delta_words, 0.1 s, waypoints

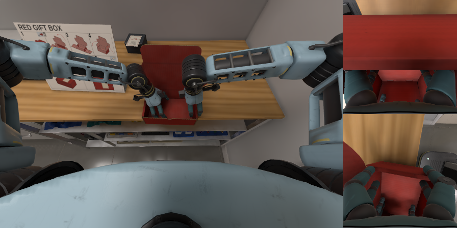R 100 440 283, 17 97 17, 11 15 -98, 97, tips 19 -58 130, 19 55 131, -19 54 132, -19 -55 132. L -42 495 289, 35 94 -2, 5 0 100, 97, tips 19 57 131, 19 -56 131, -19 -56 131, -19 56 131. Base. Head 0 63. Camera 1358, 0 89 46, 100 0 0

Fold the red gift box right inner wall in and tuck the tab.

R left 7 up 13 away 3 tipnear 15 cw 6 tipleft 8 close 3t500505502i500500500m500502499r500500500 L down 10 tipaway 0 close 15t500494501i500506502m500500500r500499500 B500500500 E500500
